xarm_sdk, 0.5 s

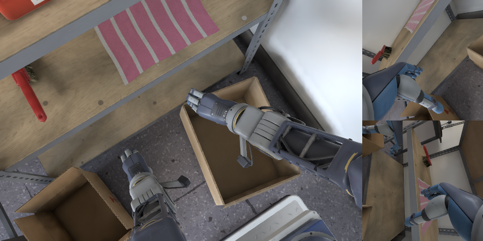R 656 -119 606, 37 -18 -91, 75 63 18, 68, tips 13 1 106, 18 82 107, 3 82 105, -10 83 102. L 630 94 487, 0 0 -100, -100 0 0, 81, tips 13 10 103, 18 -89 104, 3 -89 105, -11 -90 102. Camera 513 48 1413, 18 -11 -98, -54 -84 0
right.set_servo_cartesian([655.8, -119.5, 606.0, 169.0, 21.8, 125.9])
right.set_gripper_position(722)
right.move_thumb(13.1, 0.9, 106.2)
right.move_index(17.6, 81.5, 106.6)
right.move_middle(3.4, 82.5, 105.0)
right.move_ring(-10.3, 83.4, 102.2)
left.set_servo_cartesian([630.5, 93.6, 487.2, 179.9, 0.0, -90.0])
left.set_gripper_position(850)
left.move_thumb(12.6, 10.3, 103.3)
left.move_index(17.8, -89.0, 104.3)
left.move_middle(3.4, -89.5, 105.3)
left.move_ring(-10.6, -90.1, 102.1)

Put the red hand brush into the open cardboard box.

right.set_servo_cartesian([718.3, -20.5, 637.7, 168.1, 30.3, 138.7])
right.set_gripper_position(744)
right.move_thumb(13.0, -3.1, 105.1)
right.move_index(17.6, 82.9, 105.5)
right.move_middle(3.4, 81.4, 105.3)
right.move_ring(-10.3, 81.7, 102.2)
